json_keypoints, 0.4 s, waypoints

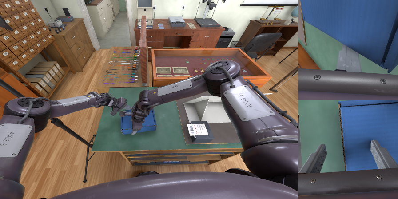R 447 56 95, 7 31 -95, 100 1 7, 78. L 600 69 70, 5 -72 -69, -1 69 -72, 0. Base. Camera 134 -9 740, 62 -8 -78, -12 -99 0
{"right": {"points": [439.2, 17.9, 209.1, 398.3, 54.9, 91.8, 496.1, 56.1, 99.0]}, "left": {"points": [594.2, 155.0, 153.5, 599.6, 75.5, 63.2, 599.8, 61.6, 77.6]}, "base": [0.0, 0.0, 0.000]}

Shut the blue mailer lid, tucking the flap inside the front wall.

{"right": {"points": [438.1, 17.9, 198.0, 396.9, 54.7, 80.8, 494.4, 56.0, 87.8]}, "left": {"points": [594.4, 155.0, 153.6, 599.8, 75.6, 63.2, 600.1, 61.5, 77.9]}, "base": [-0.1, -0.1, 0.000]}
